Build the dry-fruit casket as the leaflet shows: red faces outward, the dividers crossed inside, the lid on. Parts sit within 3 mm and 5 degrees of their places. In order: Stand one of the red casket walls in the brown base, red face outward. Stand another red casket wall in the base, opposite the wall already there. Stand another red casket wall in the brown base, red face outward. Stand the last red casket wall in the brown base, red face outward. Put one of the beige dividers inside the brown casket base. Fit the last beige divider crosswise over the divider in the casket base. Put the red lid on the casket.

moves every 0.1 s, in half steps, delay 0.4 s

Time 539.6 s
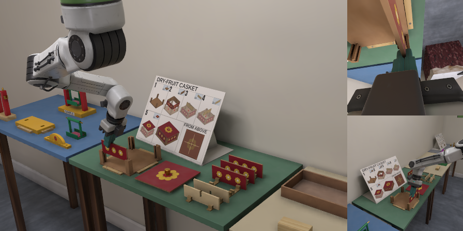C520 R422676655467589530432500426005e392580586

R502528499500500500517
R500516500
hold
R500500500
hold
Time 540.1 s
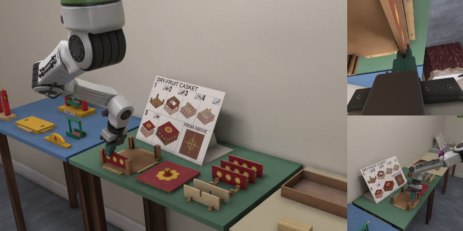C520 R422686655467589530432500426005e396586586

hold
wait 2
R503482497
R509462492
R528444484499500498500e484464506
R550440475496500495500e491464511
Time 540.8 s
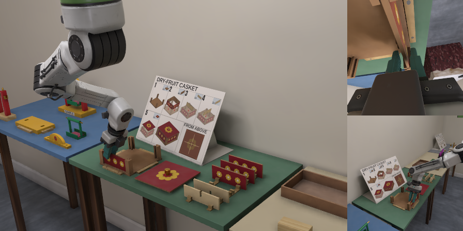C520 R422688655467589530432500426022e397587586

R577456467492500491500
R598478460485500486500
R608494456481500482500
R609500455479500479500
R609502455479500476500
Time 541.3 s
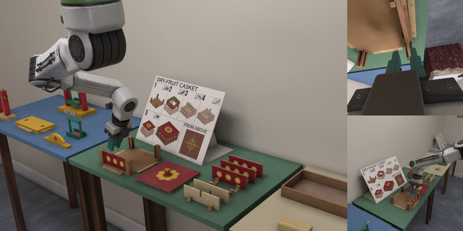C520 R429677651469591529433500426022e394581587

R611502457478500474500
R611500457475500474500e539526511
R611500454475500474500e542528509
R611500454476500473500e544534504
R611500457476500473500e545536500
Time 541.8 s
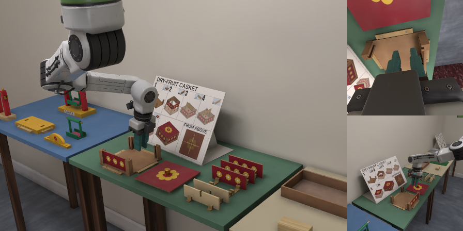C520 R458675640487598513433500426022e401585590

R611498457476500473500e549538502
R609498455476500473500e554538501
R609498455478500474500e555536500
R609496458480500477500
R606500458483500480500
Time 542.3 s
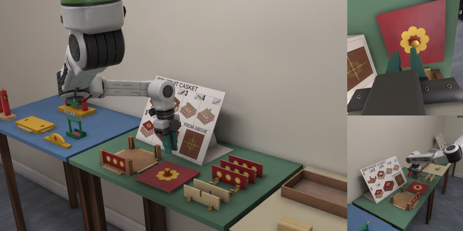C520 R487675628510599490433500426022e412593592

R598504460484500482500
R576510468489500488500
R552514481495500494500
R526510490499500496500
hold
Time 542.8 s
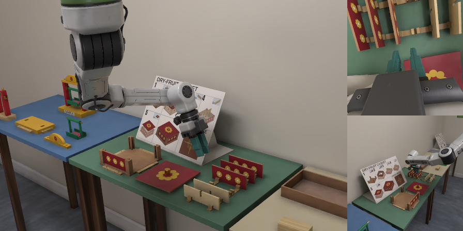C520 R516675617530591472432500426022e428603592

hold
hold
hold
R505514496
R508528493e514504498
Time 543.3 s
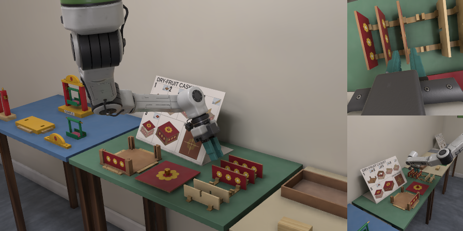C520 R526677613535588469432500426022e436607591

R511538491498500501500
R509538492
R509536489
R508530493502500499478
R505518496
R502506499
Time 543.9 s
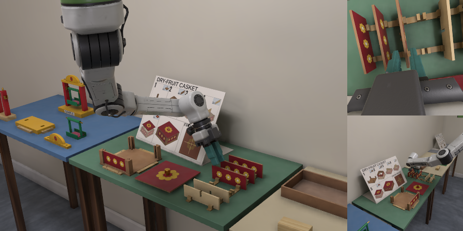C520 R527682612534588468432500426022e439608590

hold
hold
R500500500
hold
hold
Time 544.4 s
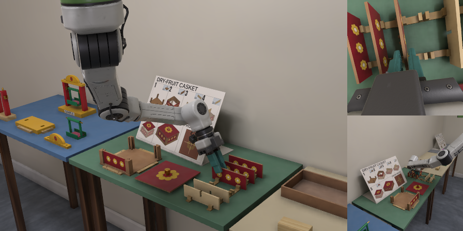C520 R529689611535588468432500427012e442610588

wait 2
R500482500
R500462500
R496438501
R488424505498496501500e466472519
R469428516498482501500e445476510
R452444524500466500500e425488493
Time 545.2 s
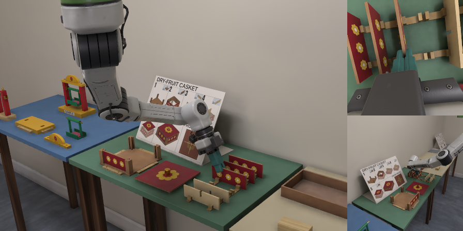C520 R529688610535588468432500426005e441610588

R443464526499454498500e418502476
R442480524499448498500e420508466
R445492522500444500500
R447496522500444500500
R450498522498444501500
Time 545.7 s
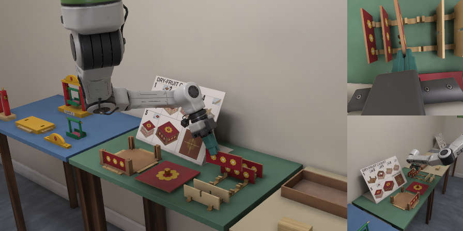C520 R523671614538589473443500418005e429605590

R452498524498444501500
R453500525500444500500
R453500525500444500500
R453500525500442500500e470512462
R454500527500442500500
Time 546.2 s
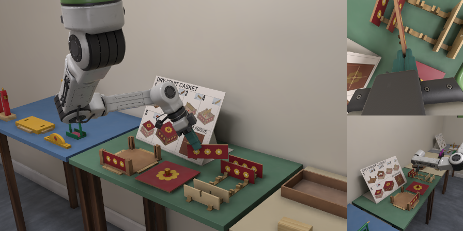C520 R510669619546588493484500401005e411608580

R457500527500444500500
R457498530500444500500
R458498531500444500500
R459500533500442500500
R461500534498442501500
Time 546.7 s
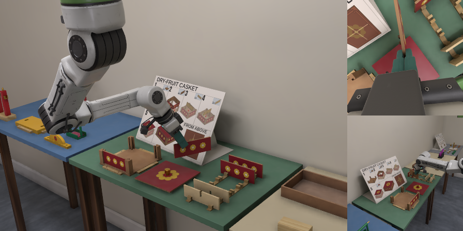C520 R496669626543588519541500409005e402612569

R464500534498444501500
R465500536500444500500
R466500537501444502500
R466498540501442502500
R469498543500442500500e534508515
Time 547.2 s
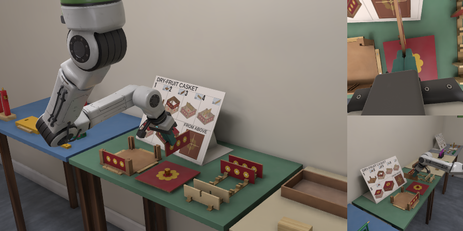C520 R485669635528588537581500441005e403618561

R471500543500444500500e534504524
R471500543501444502500e536500529
R473498545501444502500e539496535
R474498546500444500500e541488541
R475500551500444500500e541480547
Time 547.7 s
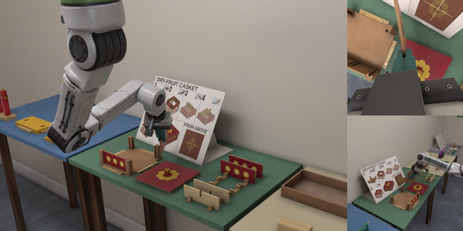C520 R476669645505589546599500490005e411623562

R475500554500444500500e542474551
R472500556503444500500e543468555
R472504556503448500500
R474512549500462500500
R479518537500476500500
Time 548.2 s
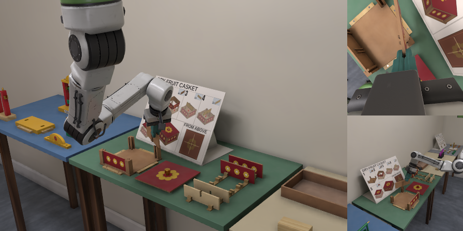C520 R468669658481589542592500540005e422621572

R487512519
R497504505
hold
R500500500500500500500
hold
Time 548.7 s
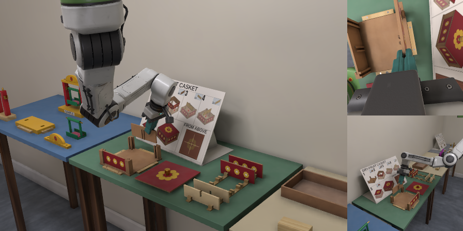C520 R461671671466589532568500573005e432612585

hold
hold
hold
R498498501
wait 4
R500502500
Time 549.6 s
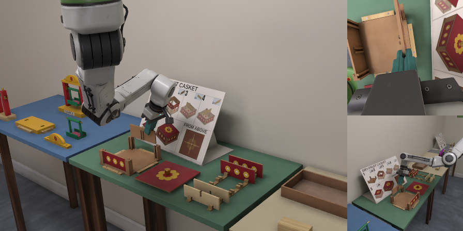C520 R461672672465588532568500574005e433612585

R500506500
R500508500
R500510500
R500510500
R500510500
R500508500
R500506500
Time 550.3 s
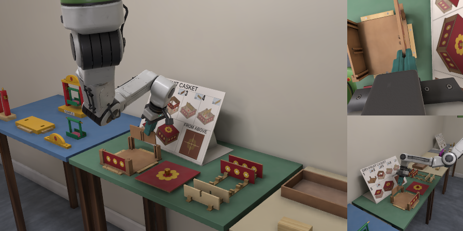C520 R461674672465588531568500574005e433612585

hold
hold
R499500498
hold
hold
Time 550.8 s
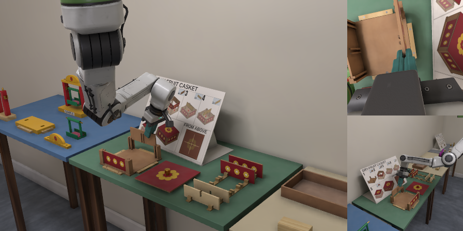C520 R461676672465588532568500574005e434612585

hold
hold
R500516500
R500532500
R500540500
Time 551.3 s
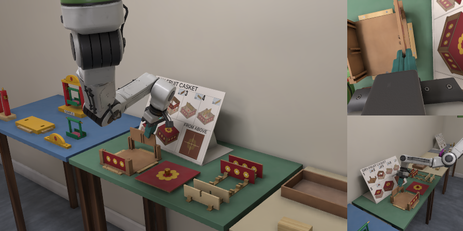C520 R461676672466588532568500574005e434613585

R500540500
R502536499
R500528500500500500517
R500514500
R500504500
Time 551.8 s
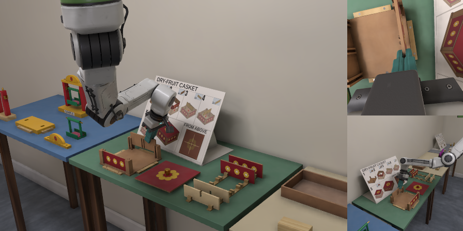C520 R461683672465588531568500574005e436613585

hold
R500500500
hold
hold
hold
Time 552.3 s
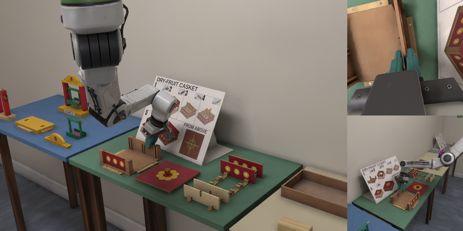C520 R461688672465588531568500574012e438613585

hold
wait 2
R503482497
R509464492e482500497
R523448480
R539440469
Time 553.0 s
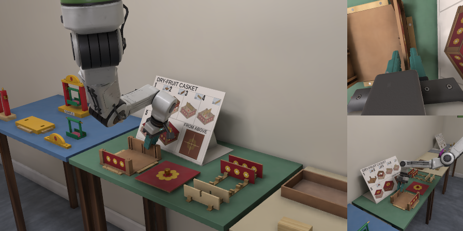C520 R461688672465588531568500574022e438613585

R560454453500500500500
R575474443
R585490436
R588496437e536510493
R587500438e539508496
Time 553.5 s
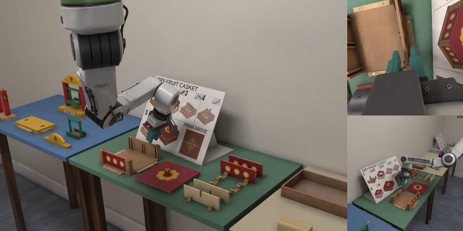C520 R466678668466588532568500574022e435614584

R587500438e541508496
R587500438e546508495
R587500438501500502500e550504494
R587500438e553502494
R588500437e556498494
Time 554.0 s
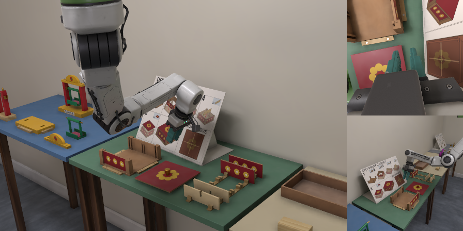C520 R487674653465588532568500574022e443618580

R587500438e557496495
R587500438e561494494
R587500438e566492493
R587498438e567488492
R587498438e570486489
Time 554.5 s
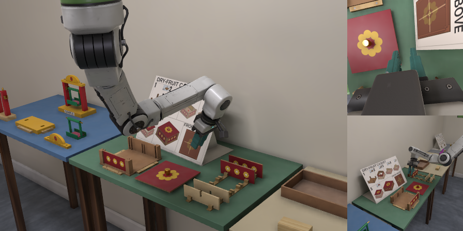C520 R510675636465588532568500574022e456619579

R585500436e573482487
R584502438500500500500
R578504443
R560512456
R542514472
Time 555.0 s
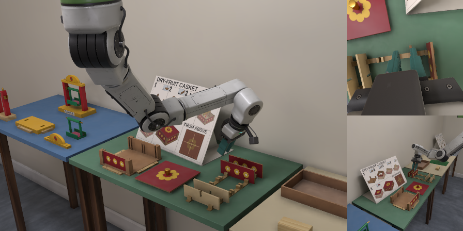C520 R534674620465588532568500574022e474617577

R519510486
R506504495
hold
hold
R497512503
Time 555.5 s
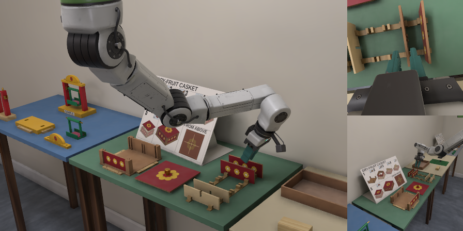C520 R551677607464588532567500574022e491612572

R492528507
R489538509
R488538511
R489534509
R492528507500500500478
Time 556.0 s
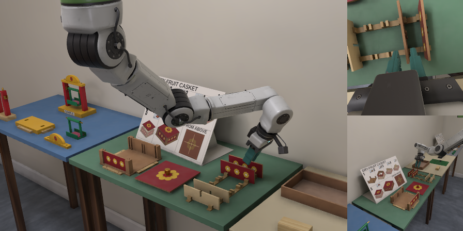C520 R552678607465588532568500574022e491612571

R495518504
hold
hold
R500500500
hold
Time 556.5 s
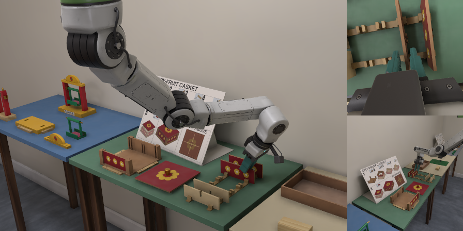C520 R549688609464588532567500574022e492613570

hold
hold
hold
hold
R500482500
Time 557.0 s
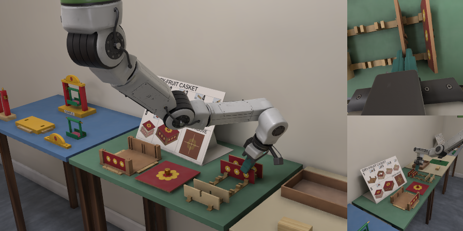C520 R549689609465588532567500574005e492613570

R498462501
R494438502
R487424506501502502500e470500526
R460424521501508502500e443508531
R431438533500514500500e416520528
R411464543498522501500e397528518
R403486547500528503500e392530509
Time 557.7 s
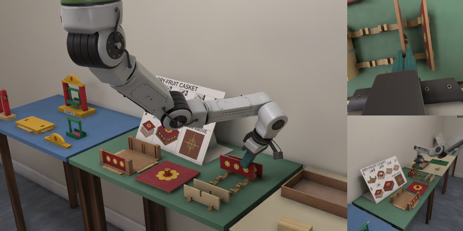C520 R549681609465588532568500574005e489614571

R400496550501530502500e387528501
R400498550500532500500e386524493
R402500548498536501500e388518487
R402500548501538502500e389512482
R402500548500538500500e389506480
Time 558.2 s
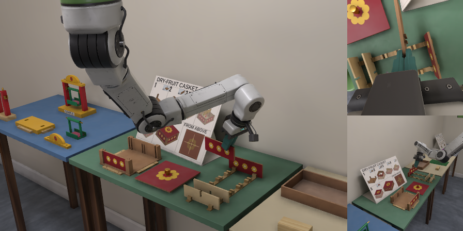C520 R531669618470588538579500562005e466619577

R402500548500538500500e391498478
R403498550498540501500e392490480
R402498548498542501500e395482480
R402498548500542500500e398474480
R403500547500542500500e404466481
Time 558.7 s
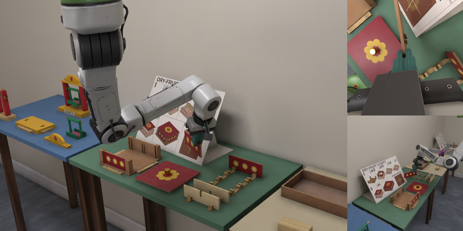C520 R505668631485587546595500533005e436623573

R403500547500542500500e410460482
R403500547500542500500e419456486
R402500546500540500500e427454489
R402498546500540500500
R402498546500538500500
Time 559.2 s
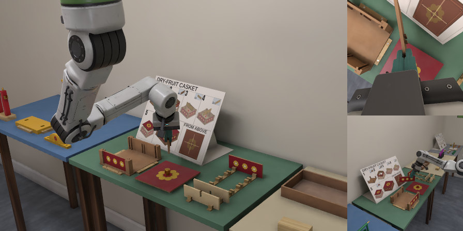C520 R480668644502588548600500495005e409618568

R402498546500536500500
R403498544500534500500
R403498544500532500500
R405502543500530500500
R411506541503526500500
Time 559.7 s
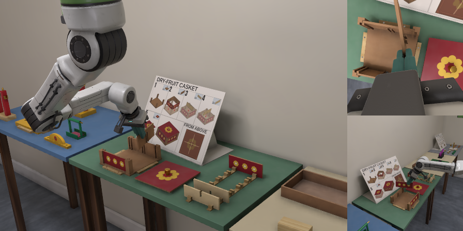C520 R453669656520588544591500459005e391606565

R431514531503518500500
R455520521
R479516510
hold
R500498500500502500500
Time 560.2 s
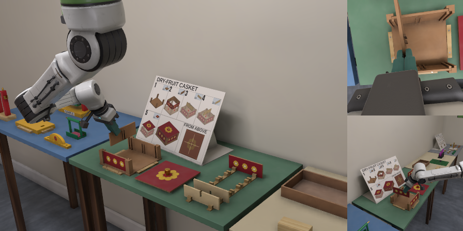C520 R428669667531588537577500436005e388601568

hold
hold
R502500499
hold
hold
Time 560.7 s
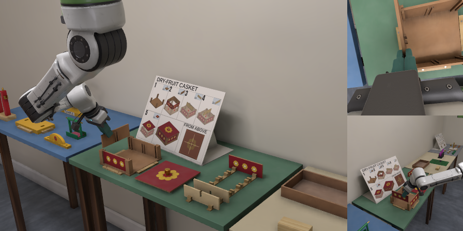C520 R422672670533588536574500433005e390601570

R502500499
Re496494501
hold
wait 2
R500500500
R500502500
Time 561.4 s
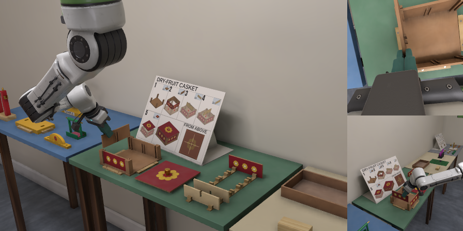C520 R422672670533588535574500432005e390601570

R500506500
R500508500
R500510500
R499510498
R499510498
R499510498
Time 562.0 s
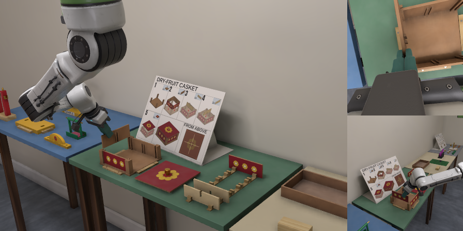C520 R422673670533588536574500432005e390601570

R500508500
hold
hold
hold
hold
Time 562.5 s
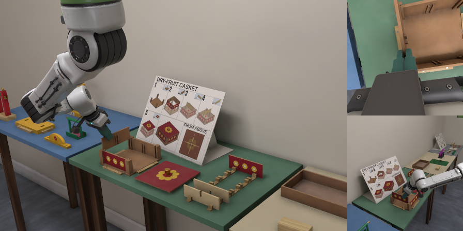C520 R422675670533587536574500433005e392602570

hold
R500498500
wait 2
R500514500
R500532500
R500542500
R500540500
R499534498
R502528499501500502517
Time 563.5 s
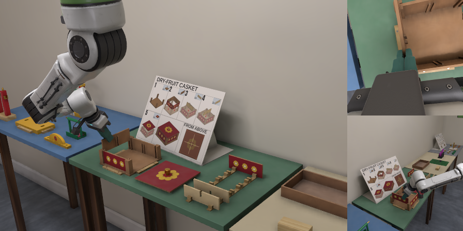C520 R422678670533588535574500432005e392603571

R500516500
R500506500500500500500
hold
hold
hold
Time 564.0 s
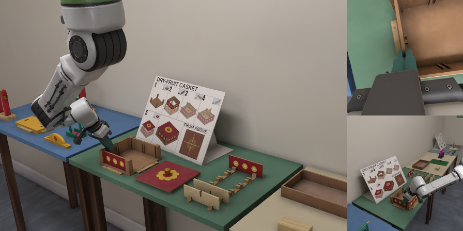C520 R422687670532588536574500432005e398607572

hold
hold
hold
R496482495
R496462493
R508444485500502500500e460478482
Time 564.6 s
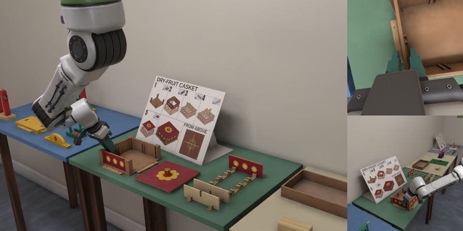C520 R422688670533588536574500432022e398607572

R530438477498506501500
R562454467495514504500
R589476465494524505500
R603494466492530507500
R603498466494534508500e520490533
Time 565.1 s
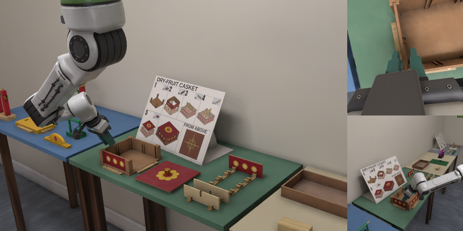C520 R423679668533588535573500432022e393605569

R605500465494536508500e526488539
R605500465492538509500e533488541
R604500468494540511500e542488548
R602500467495542512500e549486550
R603500466496542514500e556486549
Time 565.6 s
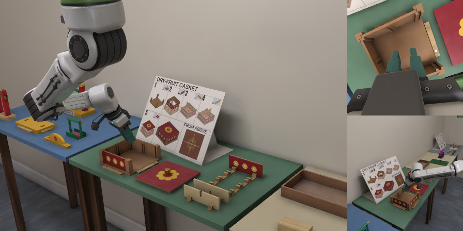C520 R447675659534591523554501416022e393601572

R603500466498544513500e563484551
R602500467498544513500
R599500467499544514500
R600500469500544516500
R598500470502544514500
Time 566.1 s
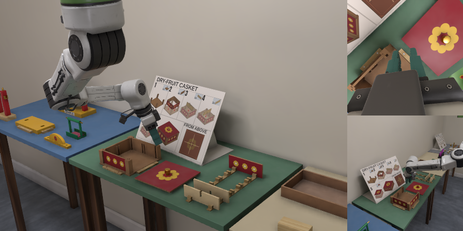C520 R474675650529596506520500402022e404598584

R601500470503542513500e592482536
R600500469503542513500e596480531
R600498471505540512500e600482524
R600500471504538510500e602486514
R600500471505536509500e607488507
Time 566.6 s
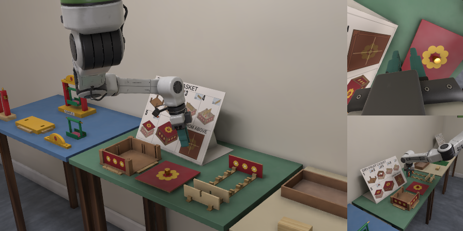C520 R501675642516599497479500402022e425594596

R601500473505534509500
R598502473507530508500
R591510474505526506500
R568518481504518505500
R542522487504510502500
